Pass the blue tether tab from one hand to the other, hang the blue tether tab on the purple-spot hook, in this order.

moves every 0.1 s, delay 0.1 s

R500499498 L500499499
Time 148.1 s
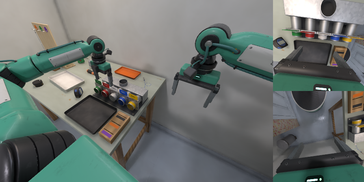C540 R551574326500600500419500559110e620533264 L451595385499600500581501442110e377555332 E536539

B499503501
B498511504
R499499499 B496523508
B494535512
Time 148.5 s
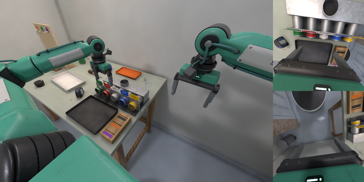C540 R550574326499600500419499559110e618533265 L451595385499600500581501442110e375555333 E536539

B492544515
B490552518
B488558520
L500498498 B487563521
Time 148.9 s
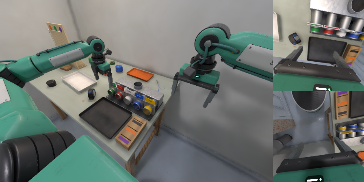C540 R551574326500600500419500559110e619533264 L451595385499600500581501442110e376555332 E536539

B487565522
B488565523
B488562522
B489557520
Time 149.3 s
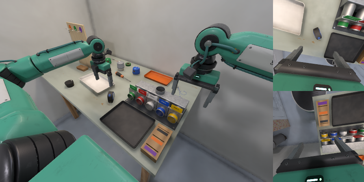C540 R551574326500600500419500559110e620533264 L451595385500600500581500442110e378555332 E536539

B490550517
B492542515
B494532511
B496521508
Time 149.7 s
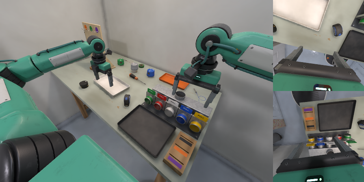C540 R552574326500600500419500559110e621533263 L452595385500600500581500442110e378555332 E536539

B498510504
B501508503
B505516505
B508530509
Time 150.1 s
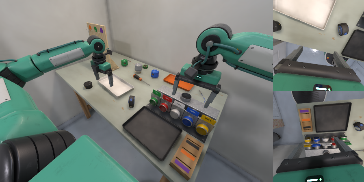C540 R551574326499600501419499559110e619534266 L451594385499600500581501441110e376555334 E536539

B511542514
B513551517
B515557519
B516561521
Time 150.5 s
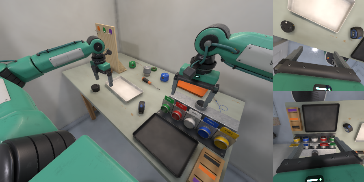C540 R551574326500600500419500559110e622533261 L451596385499600500581500442110e380555330 E536539

B516561521
B515558520
B513553518
B511545516
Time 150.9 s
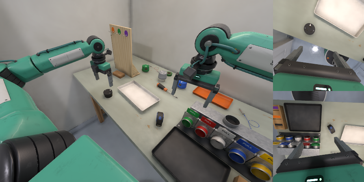C540 R551574326500600500419500559110e622533260 L451596385499600500581500442110e380555330 E536539

B509534512
B506521507
hold
hold
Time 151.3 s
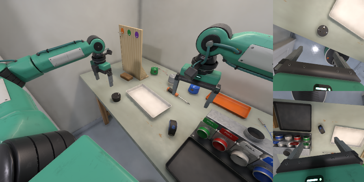C540 R552574325500600500419500559110e622533262 L452596384500600500581500442110e379555331 E536539

hold
hold
hold
hold
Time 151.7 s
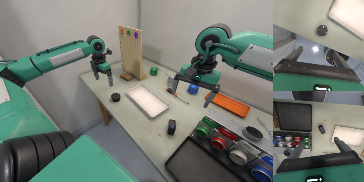C540 R551574326500600500419500559110e620533264 L451595385499600500581500442110e377555332 E536539

hold
hold
hold
hold
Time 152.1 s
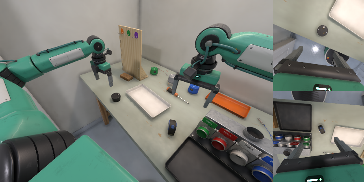C540 R551574326500600500419500559110e620533264 L451595385499600500581501442110e377555332 E536539

hold
E490496
E465486
E432474
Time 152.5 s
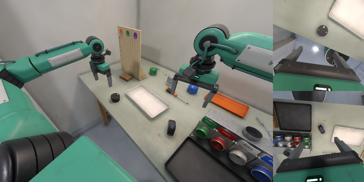C539 R549575327500600500418500557110e619534266 L448595384499600500582500443110e375555330 E535539

E406464
E396461
E409465
E439477
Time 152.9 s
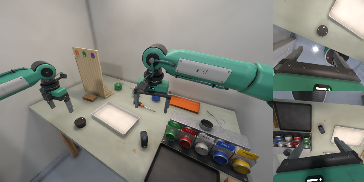C531 R509578337500600500403500523110e597537306 L395599353499600500597500477110e346559275 E513530

hold
hold
hold
hold
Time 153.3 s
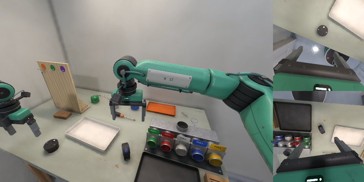C528 R492579337500600500400500508110e583538320 L376600334499600500600500493110e341560250 E504527

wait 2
R504500500500500500460
R508501502500500500460
R516502506500500500460
R522504510500499500460
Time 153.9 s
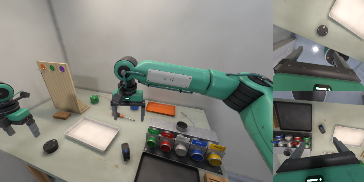C528 R493580337500600500400500508089e584539320 L376600334500600500600500493110e341560250 E504527

R530506514500499500460
R537508517500499500471
R542509519500499500500
R545509520500499500500
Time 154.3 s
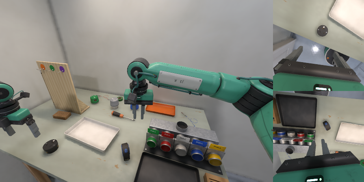C528 R505582343500600500400500507020e594542318 L376600334500600500600500493110e341560250 E504527

R546510521500499500500
R547510522500498500500
R547510522
R547510522e525507488
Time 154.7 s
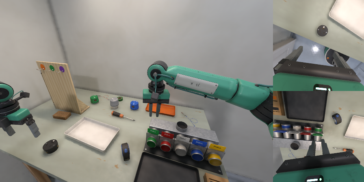C528 R526587354499600500400499504020e610548312 L376600334499600500600500493110e340560250 E504527

R546510522500499499500
R546509521501498499500
R546510521
R547510522500499500500
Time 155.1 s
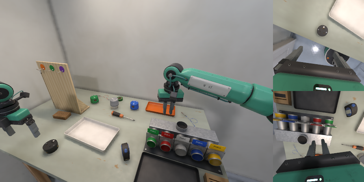C528 R545592364500600500400500502020e620551307 L376600334500600500600500493110e340560250 E504527

R547510522500499500500
R546510522500498500500
R546510521
R546511521
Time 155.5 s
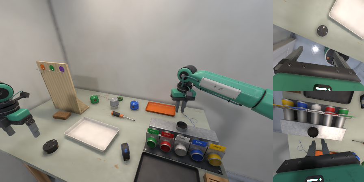C528 R565596374500600499400500500020e626555303 L376600334499600500600500493110e340560250 E504527

R545513521501499500500
R542515520501498500500
R539521518
R536527516500499499500
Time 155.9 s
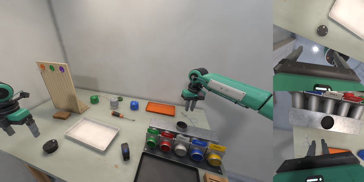C528 R583603383499600500400499498020e628559301 L376600334499600500600501493110e340560250 E504527

R532532514e499510501
R528536512501499500500
R524537511501499500500
R521536509
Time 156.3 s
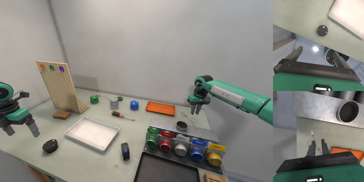C528 R596617389500600500400500497020e628564302 L376600334499600500600500493110e340560250 E504527

R517531507501499500500
R514524505
R509515503
R505509501
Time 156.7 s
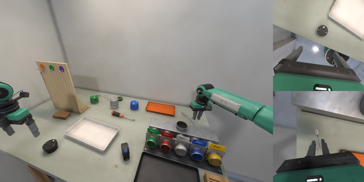C528 R603629393499600500400499496020e627569302 L376600334499600500600501493110e340560250 E504527

R502503500
hold
hold
hold
hold
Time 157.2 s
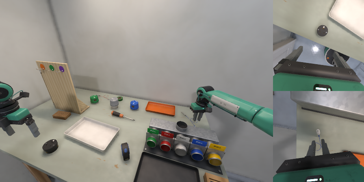C528 R603631393500600500400500496020e627570302 L376600334499600500600501493110e340560250 E504527

R501498498
hold
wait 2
R500504499
R500510499499499500500
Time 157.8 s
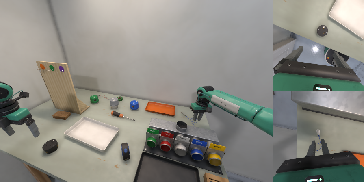C528 R603631393500600500400500496020e627570302 L376600334499600500600501493110e340560250 E504527

R499518500
R498523500500499499500
R499523500
R500518499
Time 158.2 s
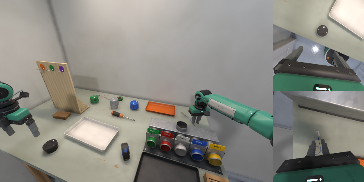C528 R603639393500600500400500494020e626573303 L376600334499600500600501493110e340560250 E504527

R501512499
R500506499
R500502499
R500502499500500500480
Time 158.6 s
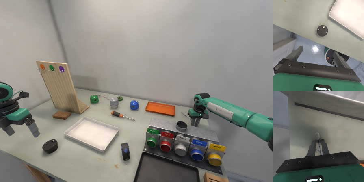C528 R603643394501600500400501494020e625575304 L376600334499600500600501493110e340560250 E504527

hold
hold
hold
hold
hold
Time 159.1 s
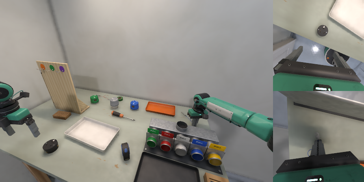C528 R602643394500600500400500494002e625575304 L376600334500600500600500493110e340560250 E504527

R503499499 L503497500500501500460
R502496499500501501500 L506495501500502499460
R501490499500502502500 L510492502501503498460
R499483500500503503500 L514489503501505497460
R497476500501504505500 L519486504501507496460
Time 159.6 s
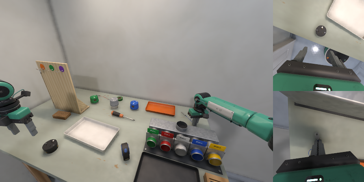C528 R602641394499600500400499496002e625574303 L378598335501600500599499489060e340558252 E504527

R495472501501505506500 L523483507501508495479
R495467502500507508500 L528479509502510493500
R493462503499509510500 L532476510502512492500
R492456503500510512500 L537472511503514491500
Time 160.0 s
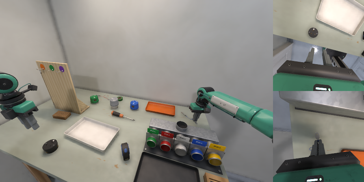C528 R600628395489599501401489505002e626570303 L389590339510599501597490476028e342552258 E504527

R491453503500511513500 L541469512503515491500
R491451504499512514500 L543468514504515490500
R491450505498512514500 L543468514505516490500
R490450504498512515500 L543468514506516490500
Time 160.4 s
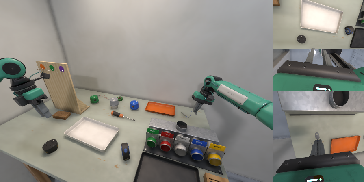C528 R596608397470595503407470522002e626564303 L406578345524597502587479455028e347543267 E504527

R489450504498512515500 L543468514506515490500
R490450504497512515500 L543469514506515490500e516480524
R490450504496512515500 L543469514507515490500e517480523
R490450504495511515500 L543469514508515490500e517483523
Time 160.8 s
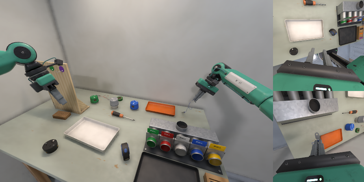C528 R592587399451587506421452539002e624559304 L424565352538592503570473434028e353535276 E504527

R488451504495510515500 L543470514508514490500e518487524
R485453503494511515500 L543471515509514490500e519488525
R482455501494511515500 L543473516510514490500e520490525
R478458499493510515500 L543474516510513490500e521491525
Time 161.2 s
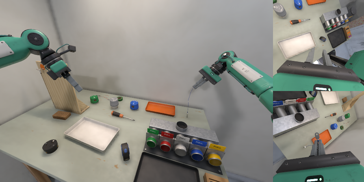C528 R587567401434575508440441555002e620553307 L443553358552585504550473418028e361530286 E504527

R474461498492509515500 L543474516510513490500e522493525
R468465496491509515500 L543475516511513490500e523495526
R463468495491509514500 L543476517512512490500e524497526
R458473492490509514500 L543477517512512490500e525498526
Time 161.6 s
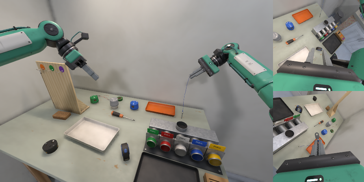C528 R574551400421560510462438569002e619552307 L461542366564576505529481406028e370527296 E504527

R454475491490509514500 L544477517512512490500e526498525
R450478489489508514500 L544478517513511490500
R448479488489507514500e500506501 L543478517513510490500
R447481488488507514500 L542477517514510491500
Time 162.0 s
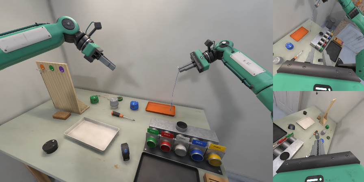C528 R557543397413547512481444580002e620555306 L477534373574567505513493401028e378526304 E504527

R448481488488506513500 L541477516514509491500
R452483489489505512500 L539479514513508491500e529503520
R456484490490505511500 L535482513512507492500e529505520
R463486491492504510500 L530484510510506493500e526513520
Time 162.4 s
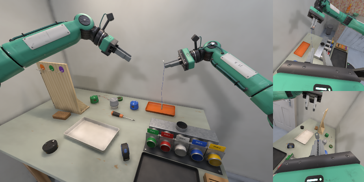C528 R533534392406531513499459591002e619557308 L496524381584554506498514401028e393527315 E504527

R469488492493503508500 L525486509508505494500
R475491494494502506500 L519489507507504495500
R480492495495501505500 L515490505506503496500
R487494496497501504500 L510493502504502497500
